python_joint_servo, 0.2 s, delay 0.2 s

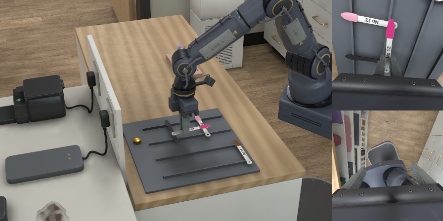R joints -30 -13 4 114 -16 90 53, 251 -169 281, 0 0 -100, -31 -95 0, 110. L joints 84 19 29 96 -25 53 -163, 248 589 57, 0 0 -100, -88 47 0, 11. Torso joints 496. Base. Camera -667 1671 1000, 57 -63 -53, -75 -66 -2
right.servo_j([-0.528, -0.223, 0.061, 1.989, -0.272, 1.574, 0.924])
right.gripper.move(0.110)
left.servo_j([1.470, 0.329, 0.515, 1.673, -0.439, 0.922, -2.839])
left.gripper.move(0.011)
torso.move(0.496)
base.move(0.000, 0.000, 0.000)

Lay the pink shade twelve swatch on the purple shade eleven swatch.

left.servo_j([1.201, 0.263, 0.496, 1.779, -0.479, 0.943, -2.232])
left.gripper.move(0.008)
